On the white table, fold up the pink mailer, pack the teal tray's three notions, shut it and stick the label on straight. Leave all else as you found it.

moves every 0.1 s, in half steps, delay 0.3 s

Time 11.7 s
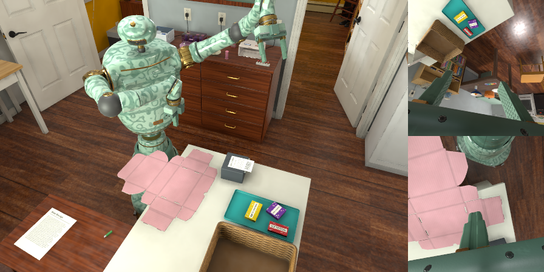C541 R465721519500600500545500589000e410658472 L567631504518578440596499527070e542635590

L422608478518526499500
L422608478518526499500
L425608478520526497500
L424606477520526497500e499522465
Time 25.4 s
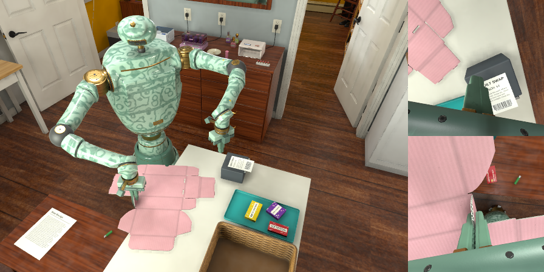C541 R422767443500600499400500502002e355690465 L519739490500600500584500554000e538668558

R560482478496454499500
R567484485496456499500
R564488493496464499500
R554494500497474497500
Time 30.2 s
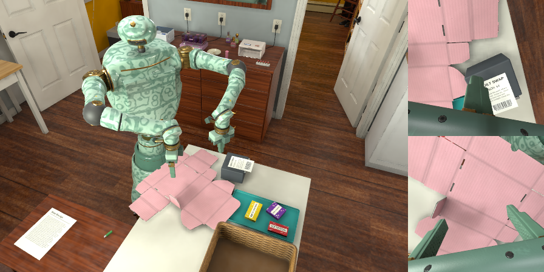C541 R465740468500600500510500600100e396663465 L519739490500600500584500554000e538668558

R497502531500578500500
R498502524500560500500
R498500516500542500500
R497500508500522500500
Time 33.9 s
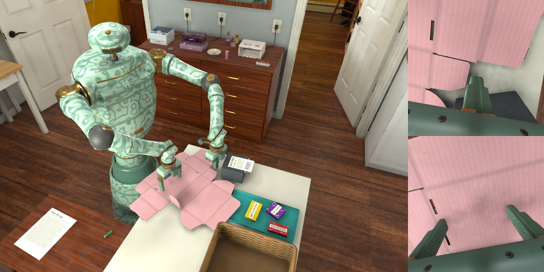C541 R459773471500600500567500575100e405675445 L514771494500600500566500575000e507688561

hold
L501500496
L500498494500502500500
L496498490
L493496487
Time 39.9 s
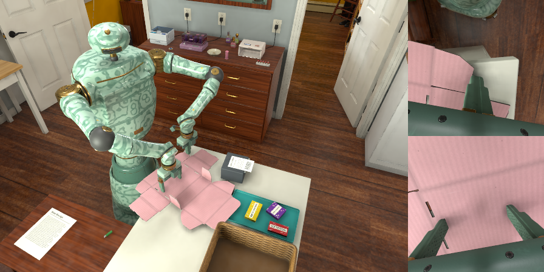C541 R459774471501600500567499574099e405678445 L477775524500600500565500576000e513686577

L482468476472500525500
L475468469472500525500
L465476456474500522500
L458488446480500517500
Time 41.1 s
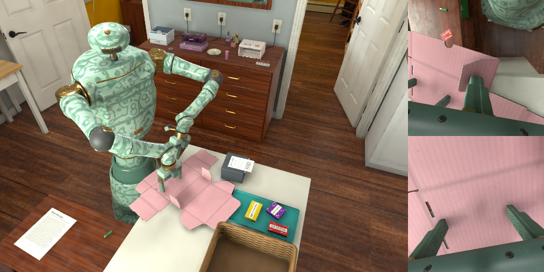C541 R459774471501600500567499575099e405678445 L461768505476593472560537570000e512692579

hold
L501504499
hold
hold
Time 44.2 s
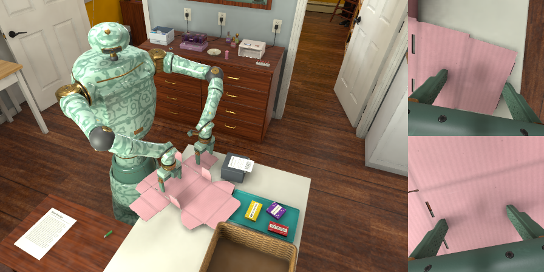C541 R459774471501600500567499575099e405678445 L499775513499600498565503576092e513686577

L496500493516500487500
L494498491520500483500e483482440
L493494490524502482500
L490484484518502487500
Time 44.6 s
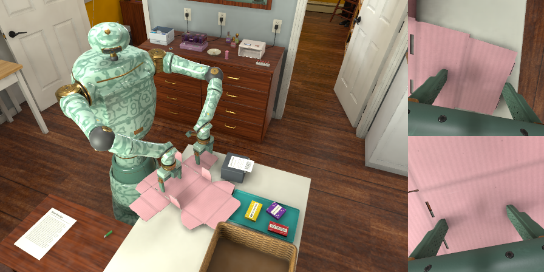C541 R459774471501600500567499575099e405678445 L499773513504600504565494576092e512685573

L486472480
L485460476491500506500
L480452472480500517491
L476458467476500521500
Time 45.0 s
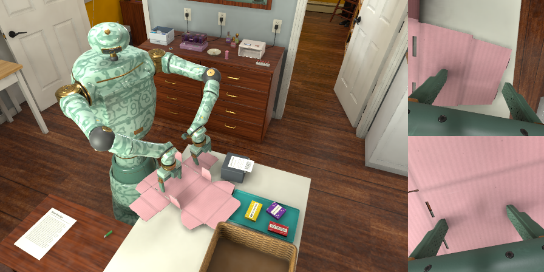C541 R459774471501600500567499575099e405678445 L497770511514597517563478574093e509681562

L473468464477500520472
L473490464487500513500
L476510467496500504480
L479526473
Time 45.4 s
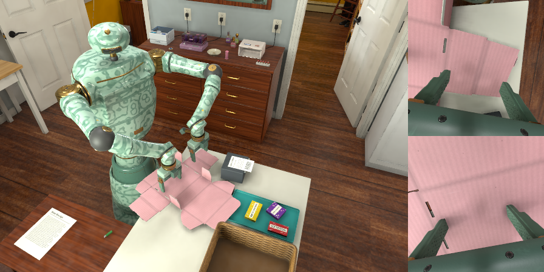C541 R459774471501600500567499575099e405678445 L493761506504600504565495576070e510677566

L487532482500500500490
L507516504
L525494528499500501484
L541492547
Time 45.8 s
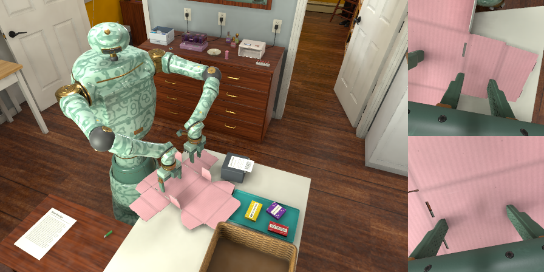C541 R459774471501600500567499575099e405678445 L488763500500600500565500576030e509679563

L545502548
L529506530
L511504511
L503502500
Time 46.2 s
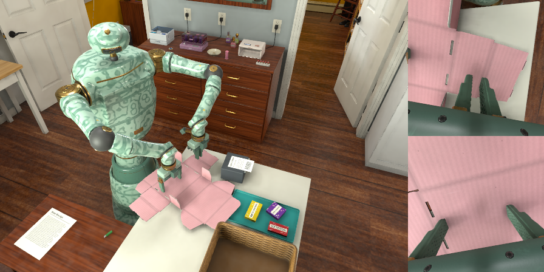C541 R459774471501600500567499575099e405678445 L493763506500600499565501576014e511680569

L501502499501500499486
hold
hold
hold
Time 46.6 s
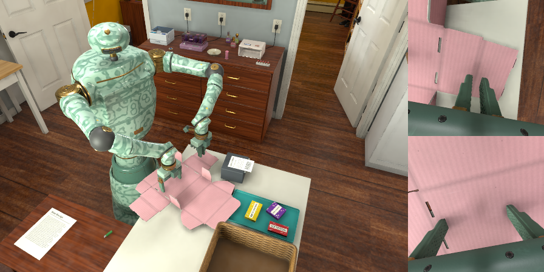C541 R459774471501600500567499575099e405678445 L495764509500600499565500576009e513680573

L503498497
L501486496504500499500
L497470491507500496500
L492460486509500494500
L487458482510500493500
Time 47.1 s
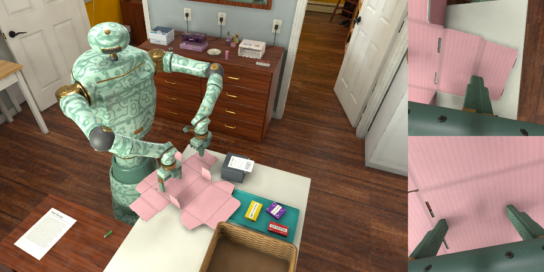C541 R459774471501600500567499575099e405678445 L495763509501600500565500576000e513679572

L485460479510500493500
L482464473510500493500
L479472470510500493500
L480478472507500493500
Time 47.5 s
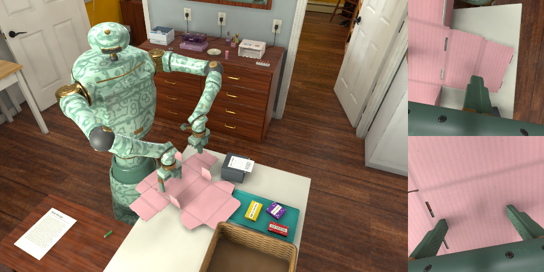C541 R459774471501600500567499575099e405678445 L494756507505600505565493576000e511674567

L487488482504500496500
hold
hold
hold
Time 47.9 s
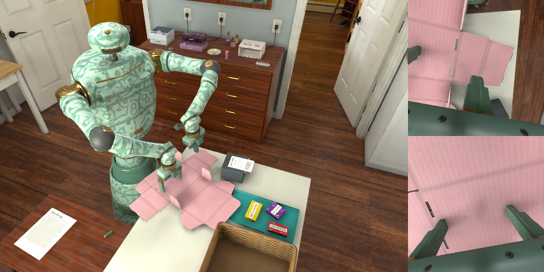C541 R459774471501600500567499575099e405678445 L489749501510599511564485575000e507668558

hold
L524496524493500507540
L545494548486500514540
L553500560482500515540
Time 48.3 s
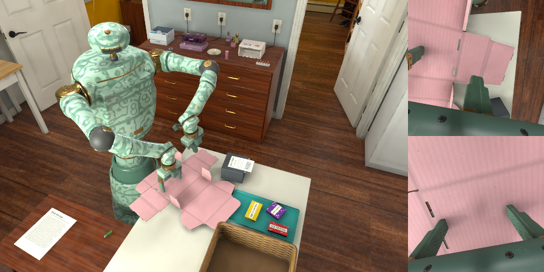C541 R459774471501600500567499575099e405678445 L488749501511599512564484575000e506667557

L546514553483500514540
L529540533490500510540
L515568516497500506523
L507586504
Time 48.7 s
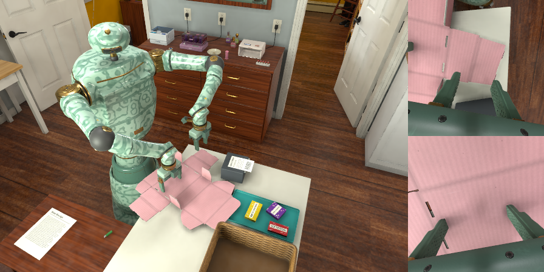C541 R459774471501600500567499575099e405678445 L497748510503600502565497576067e513669572

L503588500500500500500
L501572499
L501556499
L501544499
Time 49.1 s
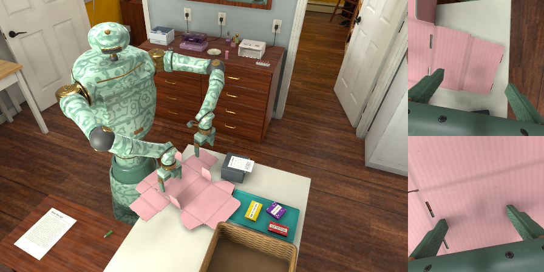C541 R459774471501600500567499575099e405678445 L499762514499600499565502576104e514678579

L501536499
L503522497
L500510497500500500489
L497508494
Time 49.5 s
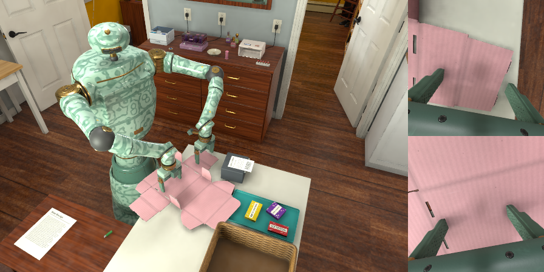C541 R459774471501600500567499575099e405678445 L499774514499600499565502576104e513686578

L494508491
hold
L496508493
hold
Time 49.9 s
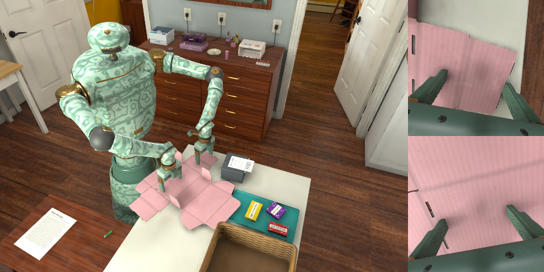C541 R459774471501600500567499575099e405678445 L499775513499600498565502576093e513687577

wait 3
L496506493506498497500
L497502491509498494500
L497500491513500490500
L497498491516500487497
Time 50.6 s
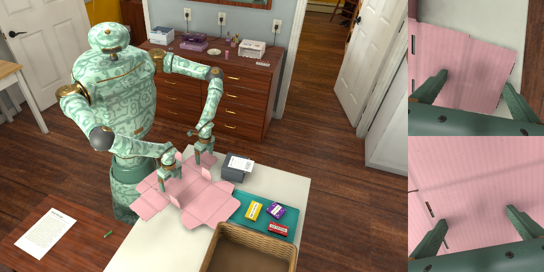C541 R459774471501600500567499575099e405678445 L499775513499600498565502576093e513687577

L496498490520500483500
L494494489523500480500
L490484484517500486500
L485474479
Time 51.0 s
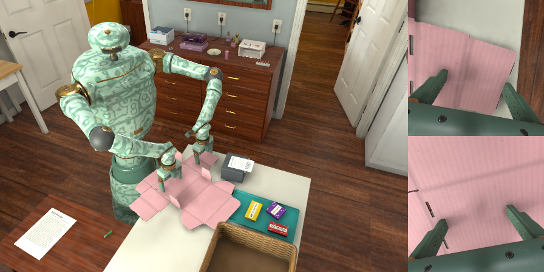C541 R459774471501600500567499575099e405678445 L499773513507599508565490575092e512685571

L478460469491500508500
L471452462477500520493
L468458459470500524500
L465474456473502524474
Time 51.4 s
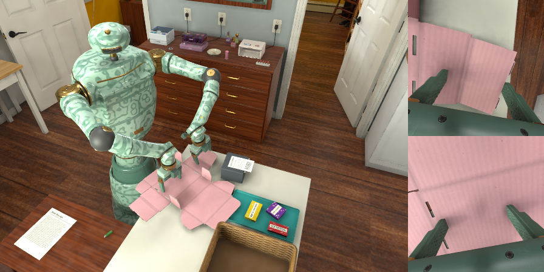C541 R459774471501600500567499575099e405678445 L498768512515597518563477574092e509681562

L468496459484502515500
L472524460491500508480
L479542470e489524474
L492546483497500503490
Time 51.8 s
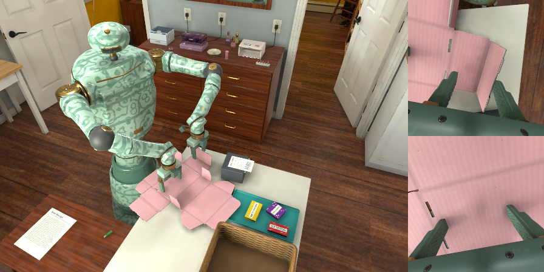C541 R459774471501600500567499575099e405678445 L491758505502600502565497576061e511677567

L515530510
L529504530500500503484
L538492544
L541500547
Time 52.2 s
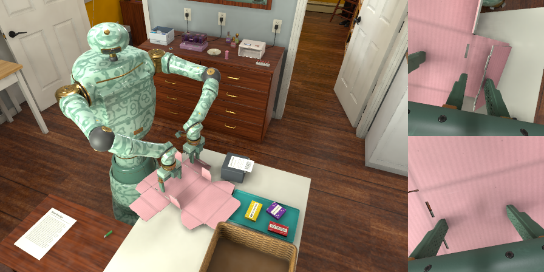C541 R459774471501600500567499575099e405678445 L487765499501600500565499576030e509680562

L529504530
L513504510
L501502499500500500500
L501502499500500500486
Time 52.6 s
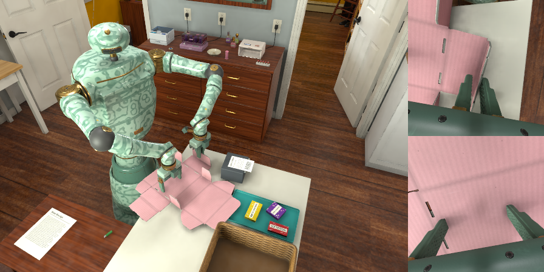C541 R459774471501600500567499575099e405678445 L495764509500600500565500576014e512680571

L501502499
hold
hold
L499498496
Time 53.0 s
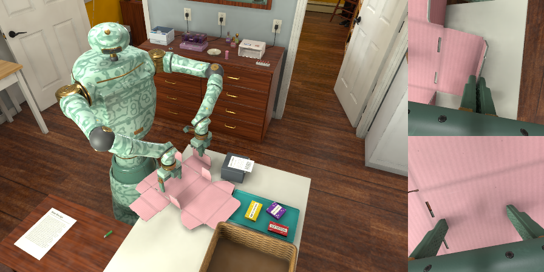C541 R459774471501600500567499575099e405678445 L496764509500600500565500576002e513680573

L497484491501498499500
L494470489504498496500
L490460484507500496500
L485458479509500494500
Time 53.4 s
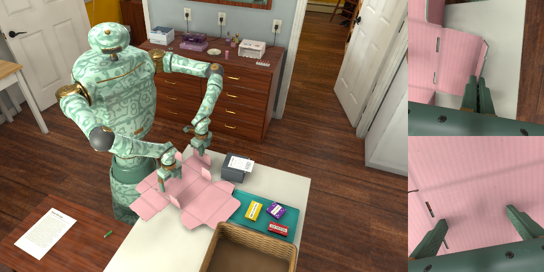C541 R459774471501600500567499575099e405678445 L496763509501600501565499576002e513680573

L480458472507498493500
L478462469506498494500
L475470466504500496500
L476478467504500496500
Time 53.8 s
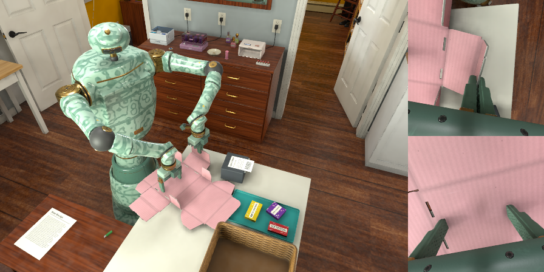C541 R459774471501600500567499575099e405678445 L494755507507599508565490575002e511674567

L483488474
hold
hold
hold
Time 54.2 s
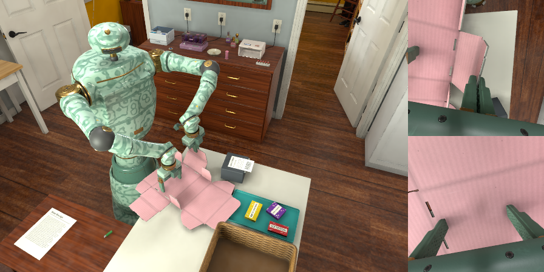C541 R459774471501600500567499575099e405678445 L489749502512598514564482574002e507668558

L504500499497498503540
L508492503497498503540
L504480499497500500530
R497520500 L494474491499502501500
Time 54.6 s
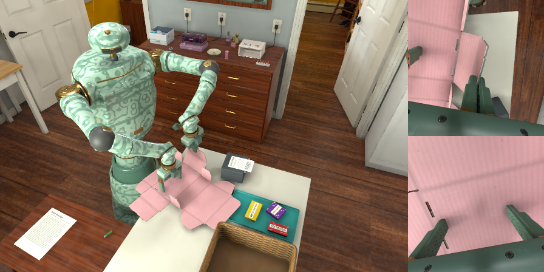C541 R459774471501600500567499575099e405678445 L489748501511599513564483575022e506668557

R497492500 L487482484499514504500
R493458499499500501460 L487494482496528507500
R477434491500500500460 L479500481493542510500
R453432484500500500460 L473500481493548510500
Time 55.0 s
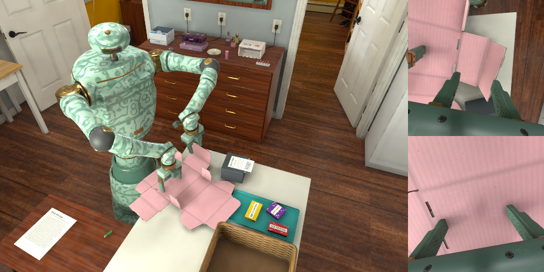C541 R459774471500600500567500575100e405677445 L488744500510599511567485573052e506665558

R425444473500500500460 L472502480491550511500
R406450461501500501460 L475504477491550511500
R398454460501500501470e397474453 L476508481494550511500
R406458464e397480461 L476508481496552507500
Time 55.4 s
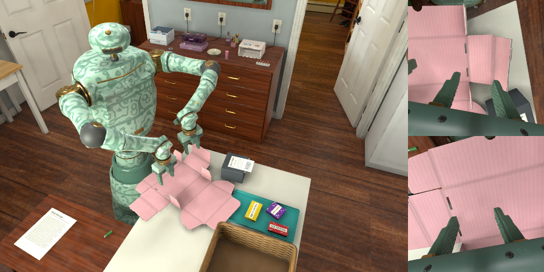C541 R453762468501600500566500575045e400669441 L484744497506600505585492551052e507668558

R425468473e420488475 L479512481496552504500
R448478481 L480516483499552501500
R472490491 L483520486500552500500
L485516484500552500500
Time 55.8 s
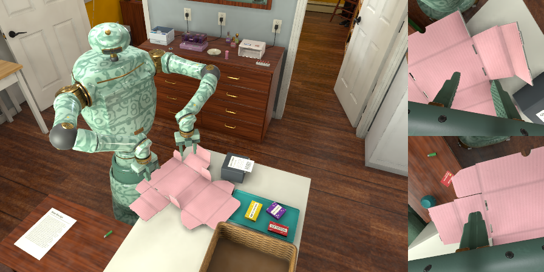C541 R433753460501600500566499575000e379662432 L479745492500600500599500517052e507674558

L483518483500552500500
R500500500 L483518483500552500500
L482518484500552500500
L483516486499550501500
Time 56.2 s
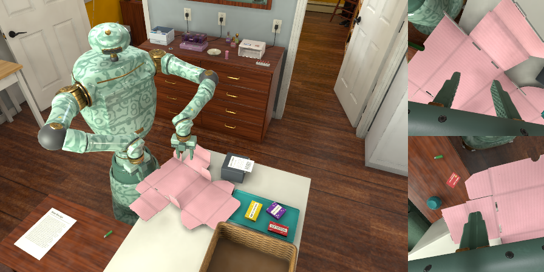C541 R428751459500600500566500575000e371660430 L475749488500600500597500474052e504680553

L485514487499544501500
L489512489500534500500
L494506494500520500500
hold
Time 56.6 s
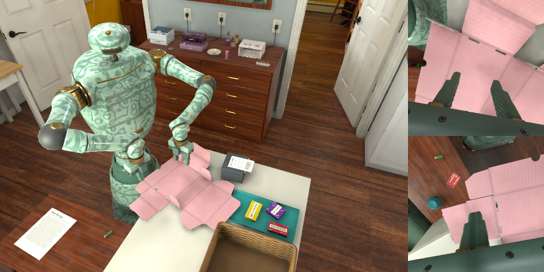C541 R428751459500600500566500575000e371660430 L472753485499600500581501442052e501685550

L499500501
hold
hold
hold
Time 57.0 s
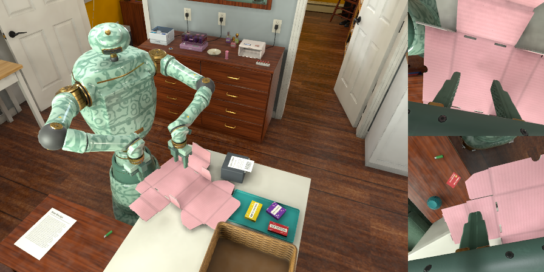C541 R428751459500600500566500575000e371661430 L471754484500600500576501435052e501686549

hold
L497498503
L496498504
hold
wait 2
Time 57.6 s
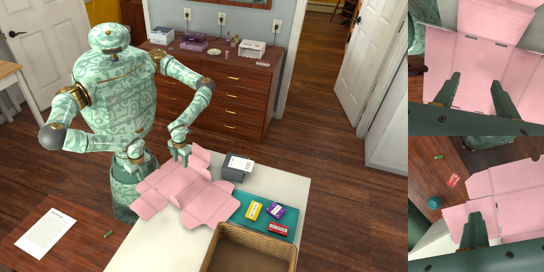C541 R428751459500600500566500575000e371661430 L471754485499600500576501435052e501686549

R483524500e484532493 L500524500
R465550498e472554488 L500550500
R453568498 L499562501
R455572497e470556493 L500560500
R467566498e473560496 L500558500499500499500
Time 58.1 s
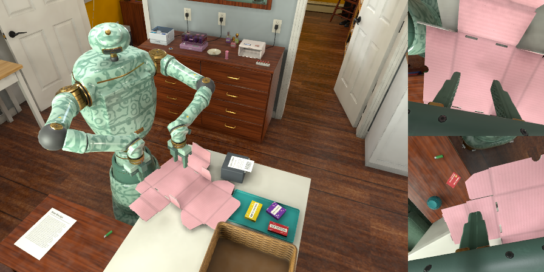C541 R426754459500600500566500575000e369666429 L471757485499600500576501435052e500689549

R480556500e484550498 L499558501
R492546500e499536501 L499550501
R497538500 L500542500
R501522501 L500524500
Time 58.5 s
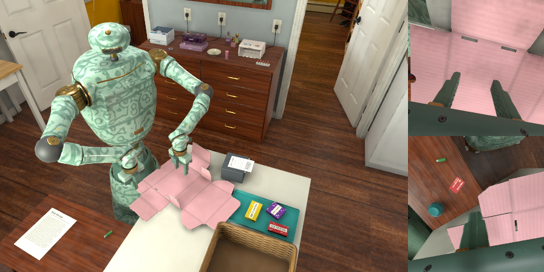C541 R418768458500600500566500575000e364677428 L471770485500600500576500435052e497697549

L500522503501500501503
hold
hold
hold
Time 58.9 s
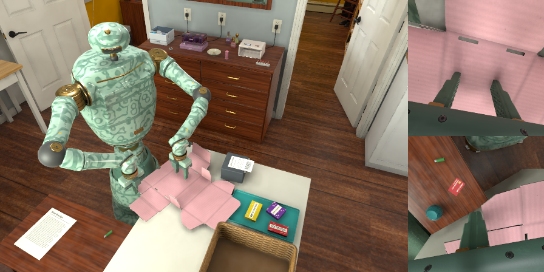C541 R417775458500600500566500575000e364681428 L470774485500600500576499435052e496699549

hold
hold
hold
R501500496
hold
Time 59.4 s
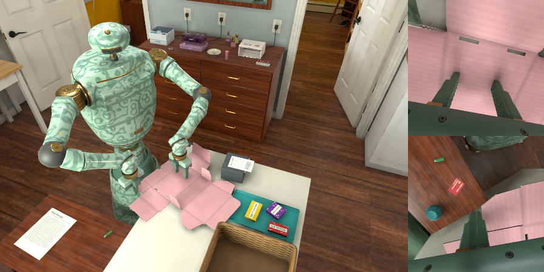C541 R418775458500600500566500575000e365681428 L470774485500600500576500435054e496699549

R503500497
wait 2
R503502497
R506502497
R510502504
R511498509
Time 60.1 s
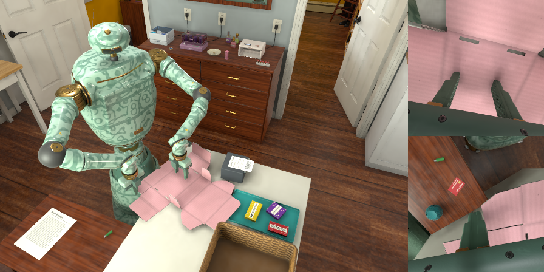C541 R418775458500600500567500575000e364681428 L470774485500600500576500435054e496699549

R510486507504500496500
R511470509511500492500
R513464513518500485500 L500522500
R515466516524502479500
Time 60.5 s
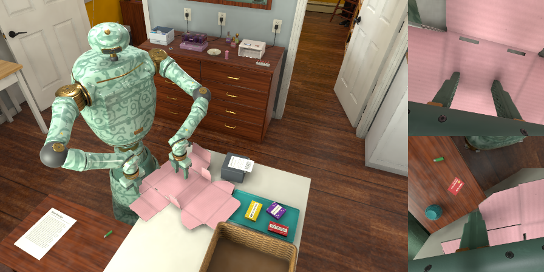C541 R419775458500600500567500575000e366681428 L470774485500600500576500435054e496699549

R520468520528500475500
R527470527528500475500
R536476537524500479500
R544484544518500485500
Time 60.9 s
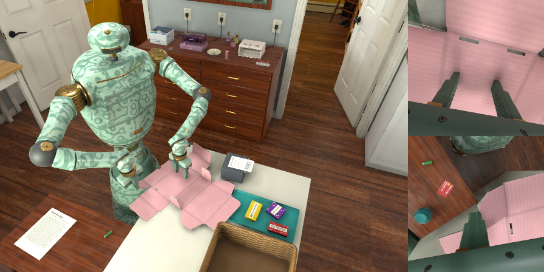C541 R420768460511599512566483573000e358679427 L470774485501600500576500435054e496699549

R545498548511500492500
R543510547
R539522540
R534530534
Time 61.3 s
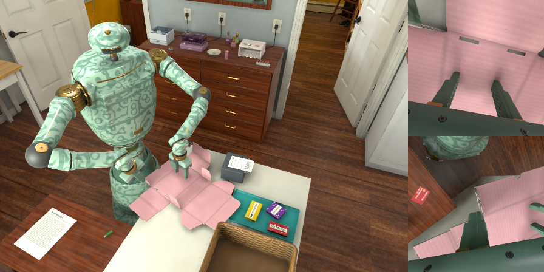C541 R428763468524593527562464570000e353681427 L470774485500600500576500435054e496699549

R524532524
R515532516
R510526507
R506518503
